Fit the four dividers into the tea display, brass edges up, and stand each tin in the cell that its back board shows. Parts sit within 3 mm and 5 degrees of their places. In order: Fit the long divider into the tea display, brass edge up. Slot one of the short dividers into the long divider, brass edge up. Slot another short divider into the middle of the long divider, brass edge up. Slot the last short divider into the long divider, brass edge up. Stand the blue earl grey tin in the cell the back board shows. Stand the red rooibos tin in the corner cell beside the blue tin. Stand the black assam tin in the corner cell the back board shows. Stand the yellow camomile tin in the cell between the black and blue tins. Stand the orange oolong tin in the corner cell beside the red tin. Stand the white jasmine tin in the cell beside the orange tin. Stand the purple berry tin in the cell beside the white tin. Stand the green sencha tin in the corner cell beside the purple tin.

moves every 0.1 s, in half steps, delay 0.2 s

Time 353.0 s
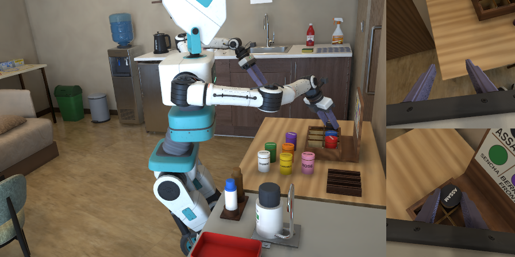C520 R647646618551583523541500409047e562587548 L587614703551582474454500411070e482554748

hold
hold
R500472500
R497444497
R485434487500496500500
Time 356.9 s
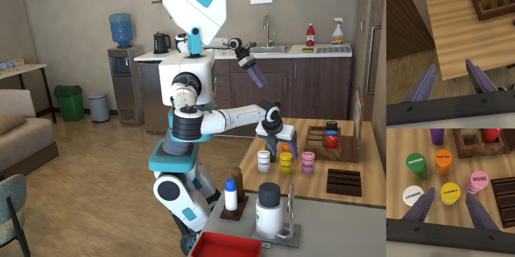C520 R577645548534583545579500439073e491581479 L587614703551582474454500411070e482555748

Re504496501
hold
R498502499500498500500
hold
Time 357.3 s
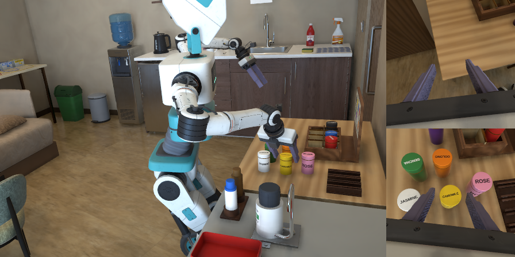C520 R579649550535583544579500439073e494582479 L587614703551582474454500411070e482554748

hold
R500500500500502500464
hold
hold
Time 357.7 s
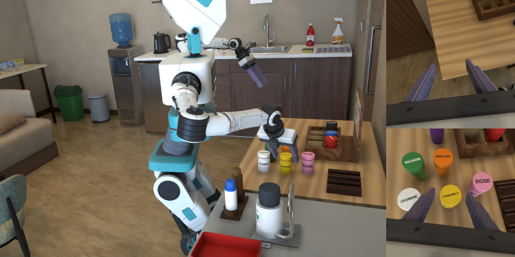C520 R579649550534583545580500439073e494582479 L587614703551582474454500411070e482554748

hold
hold
hold
R500496500500500500490
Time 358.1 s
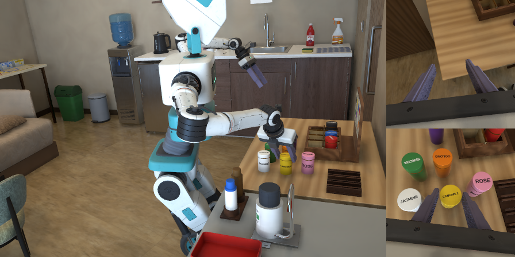C520 R579649550535583544579500439047e493582479 L587614703551582474454500411070e482554748

R498472506500500500490
R496446513500502500500
R498426527500504500500
R505416539500504500500
